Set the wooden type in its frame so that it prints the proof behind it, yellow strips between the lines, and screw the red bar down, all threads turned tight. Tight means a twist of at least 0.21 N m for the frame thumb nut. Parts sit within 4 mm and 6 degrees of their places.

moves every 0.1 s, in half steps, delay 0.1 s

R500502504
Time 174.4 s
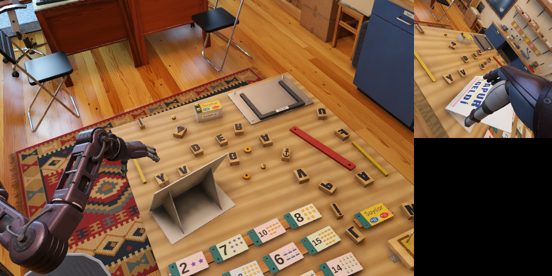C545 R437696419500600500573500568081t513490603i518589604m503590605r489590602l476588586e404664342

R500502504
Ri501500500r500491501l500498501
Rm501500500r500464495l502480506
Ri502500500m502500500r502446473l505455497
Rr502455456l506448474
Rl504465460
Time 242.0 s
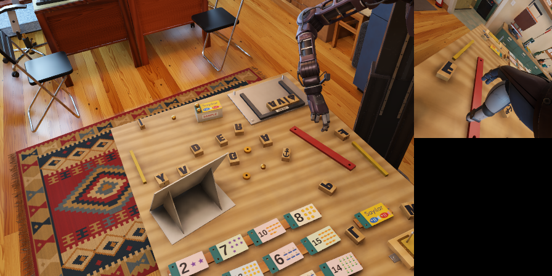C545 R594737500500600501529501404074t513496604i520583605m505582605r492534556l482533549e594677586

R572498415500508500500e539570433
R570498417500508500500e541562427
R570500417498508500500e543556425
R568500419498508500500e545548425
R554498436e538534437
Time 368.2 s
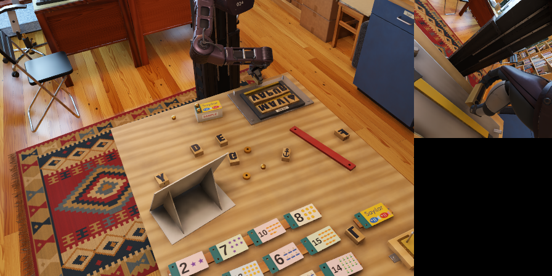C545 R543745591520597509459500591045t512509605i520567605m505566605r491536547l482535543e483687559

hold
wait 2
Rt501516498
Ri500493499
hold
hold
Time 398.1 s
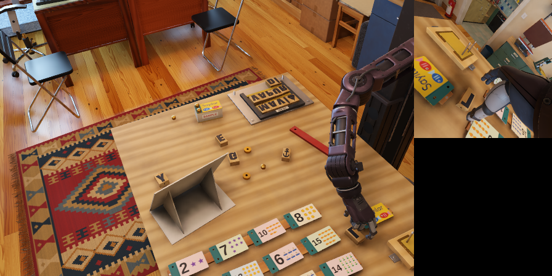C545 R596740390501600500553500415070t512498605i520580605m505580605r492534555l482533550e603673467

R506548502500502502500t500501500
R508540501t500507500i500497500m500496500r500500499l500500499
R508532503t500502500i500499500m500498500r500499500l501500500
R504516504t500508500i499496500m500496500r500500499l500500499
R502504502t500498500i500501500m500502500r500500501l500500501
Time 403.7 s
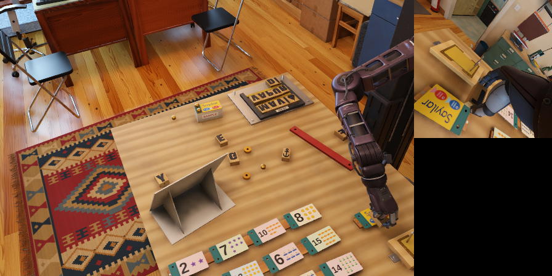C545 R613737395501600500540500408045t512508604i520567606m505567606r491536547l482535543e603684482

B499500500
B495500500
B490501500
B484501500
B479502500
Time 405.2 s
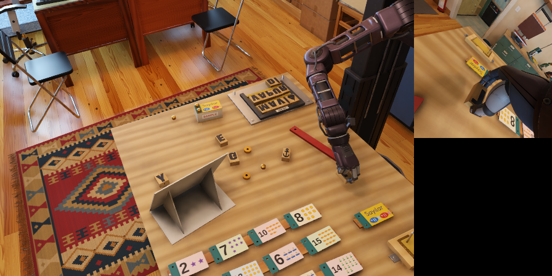C545 R598737440500600500540500408045t512508604i520567605m506567606r491536547l482535543e589684523

B435505499
B433505501
B432505501
B432505500
B431506501
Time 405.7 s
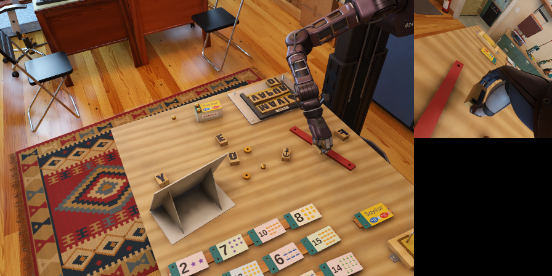C545 R585737475500600500540500408045t512508604i520567605m506567606r491536547l482535543e577684560

R508502497 B433506501
B433506500
B433505500
B433505500
B434505500
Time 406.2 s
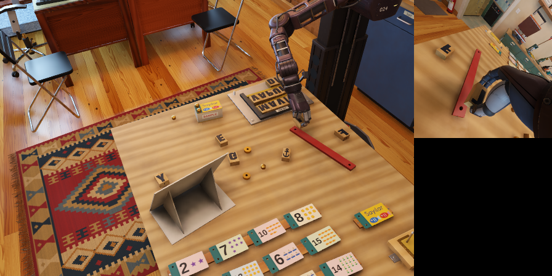C545 R574736509500600500541500409045t512508604i520567605m506567606r491536547l482535543e565684596

B433506499
B435505501
R511504487 B440504501
B443504501
B446505501
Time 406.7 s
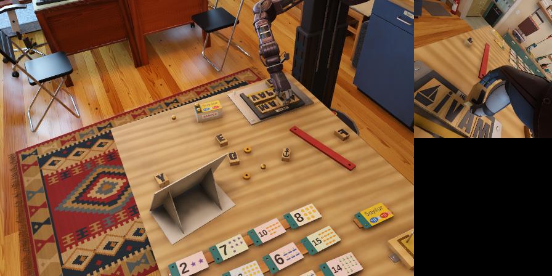C545 R563737543500600500540500409045t512508604i520567605m506567606r491536547l482535543e553684626

B449505500
B452504500
B456503500
B461503501
B466503500
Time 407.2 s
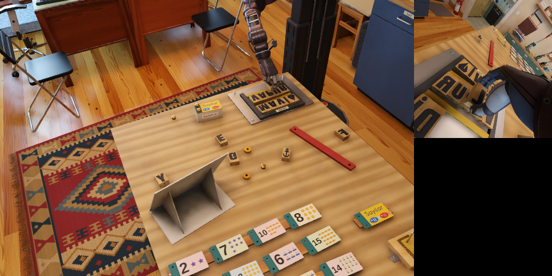C545 R554737569500600500541500409045t512508604i520567605m506567606r491536547l482535543e544684652

B470502500
B474502500
B479502500
B484501500
B490501500
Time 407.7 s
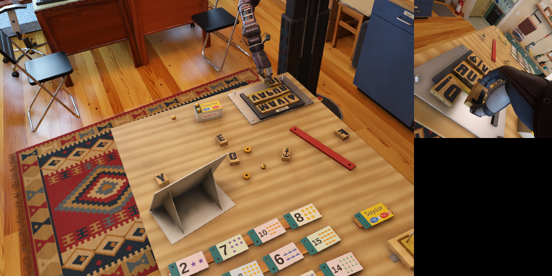C545 R549737582500600500541500409045t512508604i520567605m506567606r491536547l482535543e539684667

hold
hold
R506520500502502496500 B500500500
R506538504503504492500
R504550506503504492500
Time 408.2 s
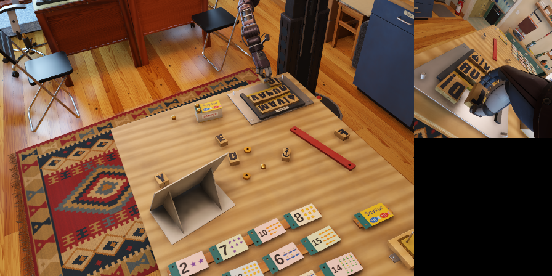C545 R549740584502600501540500408045t512508604i520567605m506567606r491536547l482535543e539685670

R504552504
R506538502
R508522501
R508512501
R508506501
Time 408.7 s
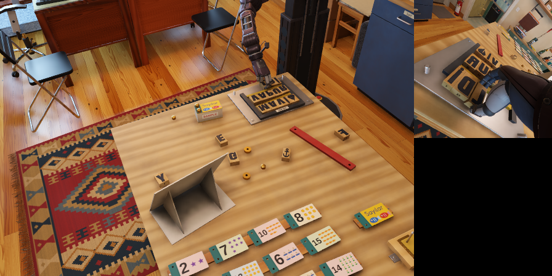C545 R550749585505600502538500408045t512508604i520567605m506567606r491536547l482535543e542690669

R506504500
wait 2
R504502502t502509500i499496500m500496499
R504500502t501503500i500499500m500498500
R504498500t500499500i500501500m500501500
R502494500t500497500i500503500m500503500
R502480500t500495500i500505500m500505500
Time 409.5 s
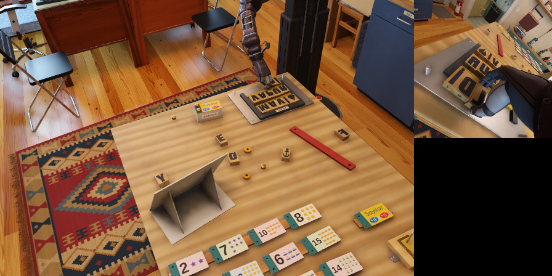C545 R551749585505600502538500408047t512507604i520567606m506567606r491536547l482535543e542690669

R502466496t501486500i500516500m500516500r500499504l500500501
R500456474500504500500t501490500i500514500m500514500r500499503l500498505
R496456446500508502500r500498506l500499504
R494470422498512504500t500500499i500502499r500500503l500499502
R493484406498516504500t500501500r500501503l501499502
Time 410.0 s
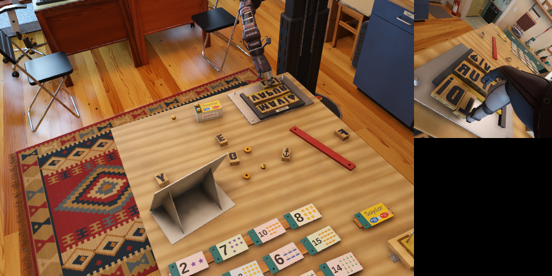C545 R550740579505600502536500407075t512495605i520583606m506582606r491535551l482533547e540685664

R491492402498516506500r500500502l501499502
R489496405498516506500r500500502
R493498424498512504500
R498500448498508504500r500499501l500500501
R500502476
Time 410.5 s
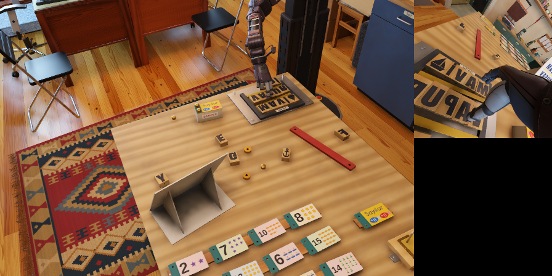C545 R547737555501600501523501403074t512496605i520582605m506583606r491535554l482533549e551685641

R502500494
hold
hold
hold
hold
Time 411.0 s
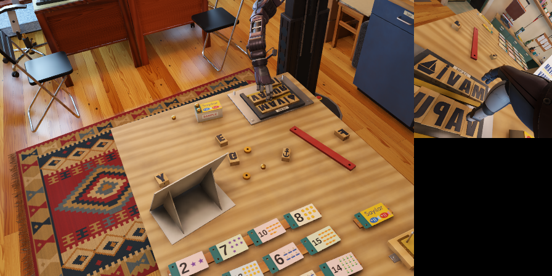C545 R547737551500600500521500402074t512496605i520582605m506583606r492534555l482532550e554685638

R502502502
R502504502
hold
hold
hold
B500498501
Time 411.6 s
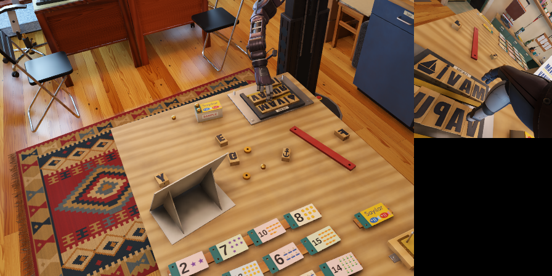C545 R547738551500600500521500402074t512496605i520582605m506583606r492534555l482532550e554685638

B499494502
B497487505
B496480507
B495473510
B493467512
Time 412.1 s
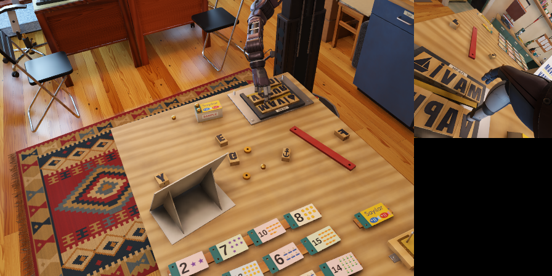C545 R544737548500600500523500403074t512496605i520582605m506583606r492534555l482532550e551685635

B492462514
B492458516
B491453518
B490450518
B490447519
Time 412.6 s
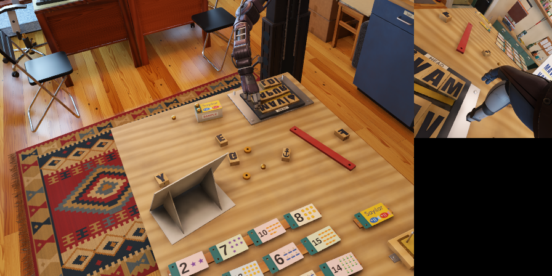C545 R531738537500600500529500404074t512496605i520582605m506583606r492534555l482532550e534685625

B490444521
B489443521
B489445520
B490445521
B490447520
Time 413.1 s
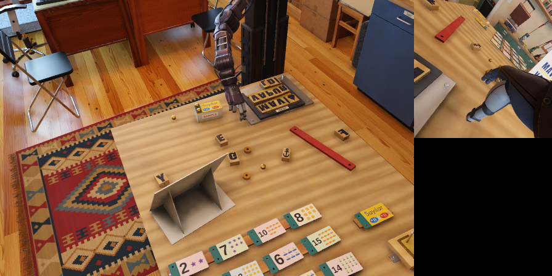C545 R515738522500600500536500407074t512496605i520582605m506583606r492534555l482532550e511685610

B490449519
B491453517
B492455517
B492461515
R504500502 B493466513
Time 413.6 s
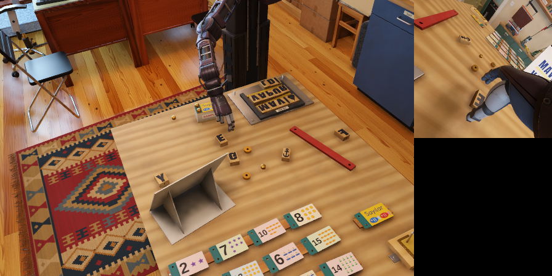C545 R502738507500600500542500409074t512496605i520582605m506583606r492534555l482532550e492685594

B495472510
B496479508
B497485505
B498492503
hold
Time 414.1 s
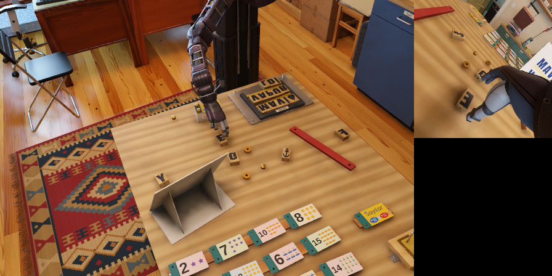C545 R497738500500600500545500411074t512496605i520582605m506583606r492534555l482532550e482685586

hold
R504518502t500504500i500495501m500496500
R502538500500502500500
R500548500500504500500t500504500i500495500m500496500
R502550502i500499500m500499500
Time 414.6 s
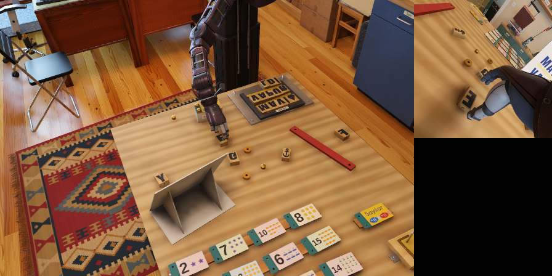C545 R497743500500600500545500410067t513499605i520578606m506580606r492534555l482532550e484687585

R504542502498502500500t500507501i500497500m500497500r500500499l500500499
R504530502t500502500i500499500m500499500r500500501l501500500
R504518502t500507500i500496500m500496499r500500499l500501499
Rt500500499i500500499m500499500r500500501l500500501
Rt500497500i500502500l500500501
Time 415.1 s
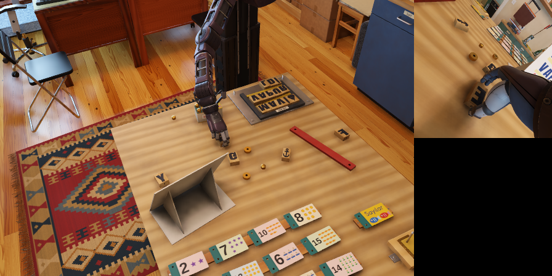C545 R498751500500600500543500410058t513505605i520575606m505576605r492534555l482533549e490690584

Rm500501500
Rt500497500
hold
R500500502
R498500502
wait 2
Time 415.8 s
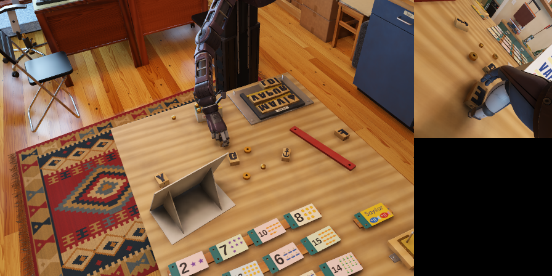C545 R498751500500600500543500410063t512502605i520577606m505577605r492534556l482533550e490690584

hold
R502500502t500510500i500489500m500490500
R504502502t500503500i500499500m500498500
R504502502500498500500t500503500i500498500m500496500
Rt500503500i500497500m500495500
Rt500503500i500497500m500495500
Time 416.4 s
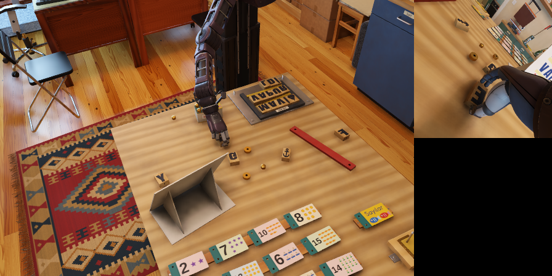C545 R498751499500600500544500410054t512506605i520574606m506572605r492534556l482533550e490690584

Ri500497500m500495500
Rt500498500i500497500m499500500
hold
Rt500502500i500500499m500499500
Rt500509499i500498499m500495499r500500498l500500499
Rt501512499i500497500m500494499l501500498
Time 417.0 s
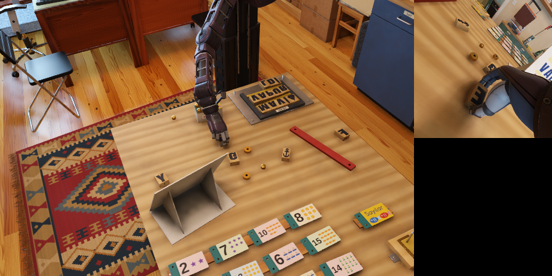C545 R498751500500600500544500410049t512506605i520568606m505569605r492534556l482533550e490690583

Rt500507499i500499500m500498499
Rt500499500i500503500m500503500r500500501l501500500
Rt500494500i500506500m500507500l500500501
Rt500493500i500506500m500507500
Rl500500501
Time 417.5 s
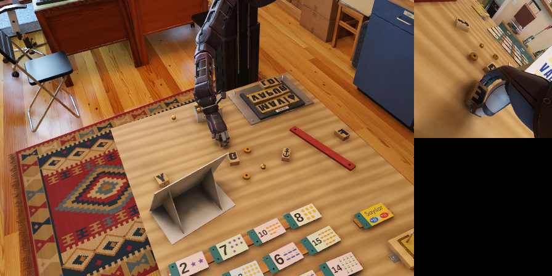C545 R498751500500600500544500410050t513508604i520571605m505571605r492534555l483533549e490690583

hold
Rt500499500
hold
hold
R500478502t500494500i500507500m500507500
R500460500
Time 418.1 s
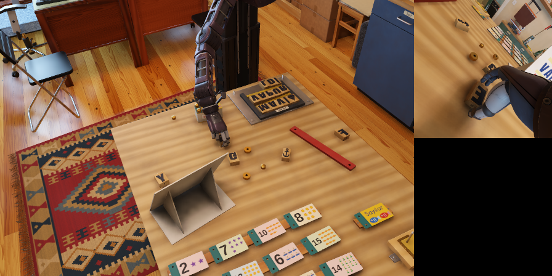C545 R498751500500600500544500410061t513502604i520576605m505576605r492534555l482533550e490690583

R494474500
R492494499t500498500
R494502498
hold
hold
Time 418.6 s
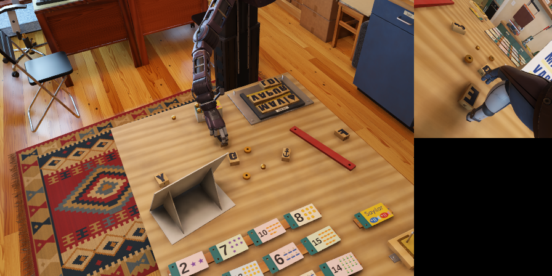C545 R496746499500600500544500410074t512496604i520582605m505583605r492534555l482533550e488688584

R502500502500502500500
hold
R502500502500500500500
hold
R502502504t500506500i500494500m500494500
R506510506t500512500i500488500m500488500
R511518509t500512500i500488500m500488500
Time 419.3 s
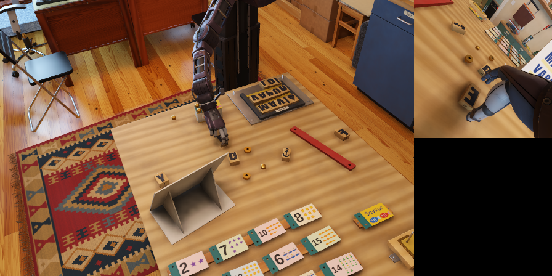C545 R497746499500600500544500410072t513497605i520581605m505582605r492534555l482533550e488688584

R511524509500502500500t500511500i500490500m500489500
R508524505t500504500i500498500m500498500
R506514504t500503500m500496500
Rt500504500i500498500m500498500
Rt501510499i499494499m500495499r500500498l500501498
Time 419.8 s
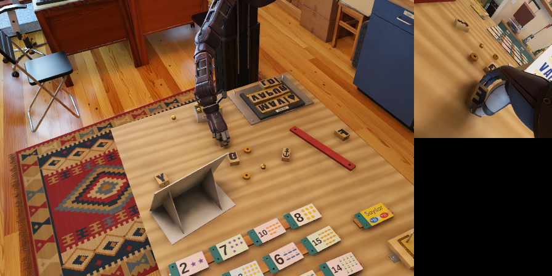C545 R499751500500600500543500410048t512509605i520570605m505570605r492534555l482533550e489691584

Rt501516498i499491499m500493498l501500498
Rr500500497
Rt501516498i500492500m500492499l501500498
Rr500500498
Rr500500498l500500498
hold
R500492502i499492499r500500498l500500498e500486498
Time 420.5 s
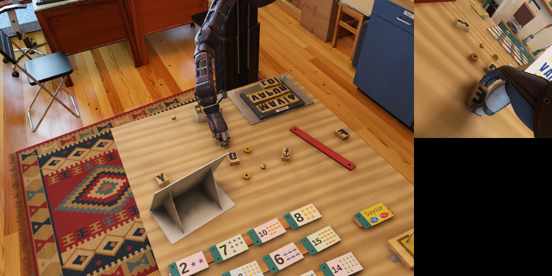C545 R499751500500600500543500410045t513510605i520568606m505568605r492534551l483533546e489691584

R500476502e500470498
R500460502e498458498
R502450504r500501498l500501498e494454500
R502448504e494452500
R500450502e496452498
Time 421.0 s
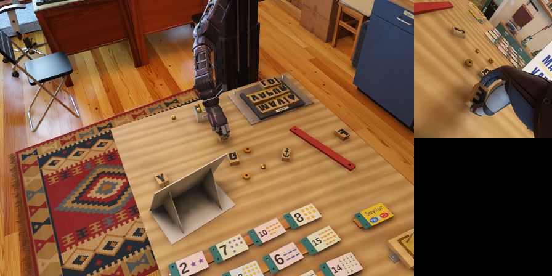C545 R499741500500600500543500410045t513510605i520568605m505568605r492534549l482533544e488683585

R500456502e498454498
R502464502r500501499l500501499e504458498
R502478502e510464495
Re508480495
hold
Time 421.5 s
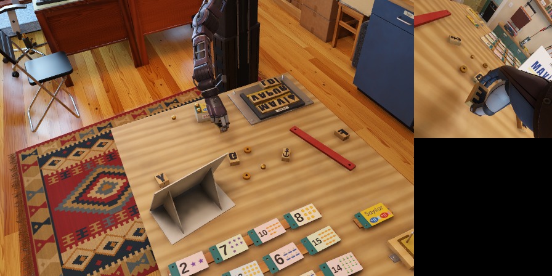C545 R499732500500600500543500410045t513510605i520568605m505568605r492535548l482535543e489672584

hold
hold
hold
R512502525
R526504548
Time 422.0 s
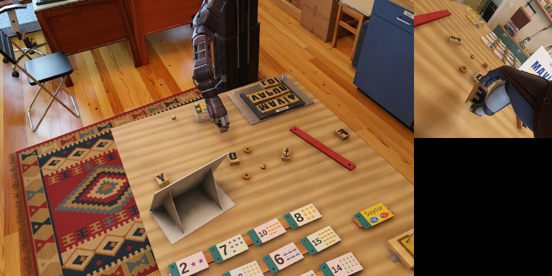C545 R499732500500600500543500410045t513510605i520568605m505568605r492535547l482535542e489671584

R539506573
R548510589500502500500
R555512596
R557510594e460508553
R557512594
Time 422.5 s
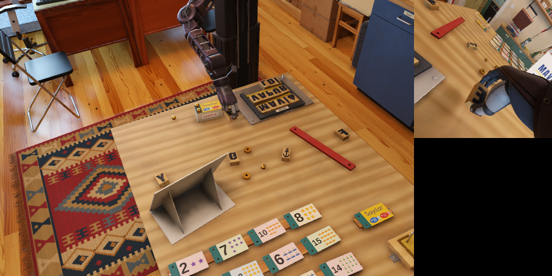C545 R510734522499600500542500409045t513510605i520568605m505568605r492535547l482535542e472673598

R553512590
R539510571
R528506550500502500500
R516504525
hold
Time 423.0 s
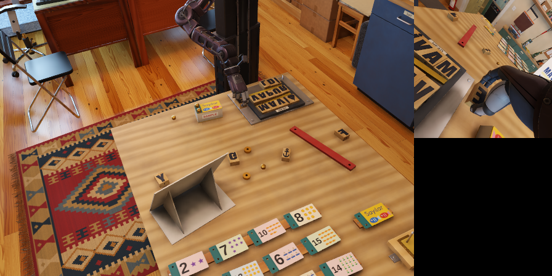C545 R521736541500600499541500409045t513510605i520568605m505568605r492535547l482535542e468679611

hold
hold
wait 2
R504502502
hold
hold
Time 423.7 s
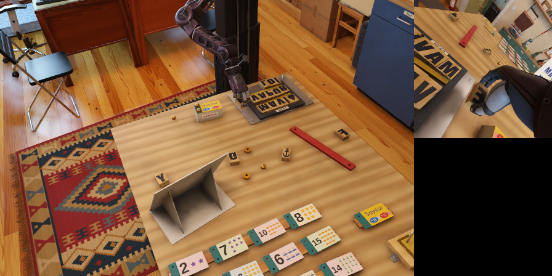C545 R521737541500600500541500409045t513510605i520568605m505568605r492535547l482535542e468679612

R502502500
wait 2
R514502523
R527502548
R541502571500502500500
R550502589
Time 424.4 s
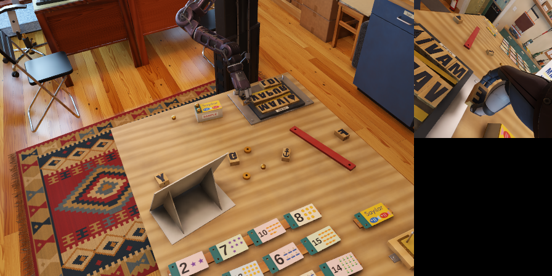C545 R525737547500600500541500409045t513510605i520568605m505568605r492535547l482535542e468681615

R553504596502502498500
R553506596
R553510592500502500500
R550514587
R541520567
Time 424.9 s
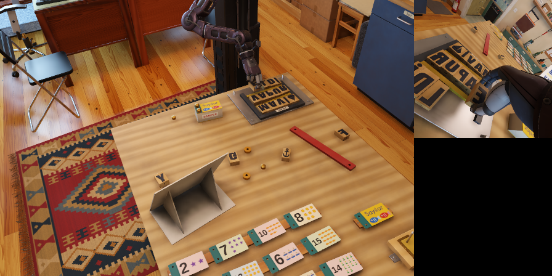C545 R539738573500600500539500408045t513510605i520568605m505568605r492535547l482535542e473692631

R527526544502500500500
R514518521
R504508506
hold
hold
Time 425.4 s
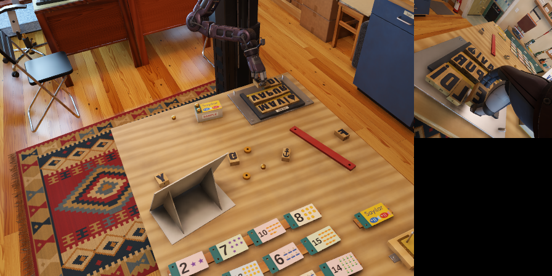C545 R543742581501600500539500408045t513510605i520568605m505568605r492535547l482535542e477696639

hold
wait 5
R502520502498498500500
R502538502
R502538502
R504526502500500502500
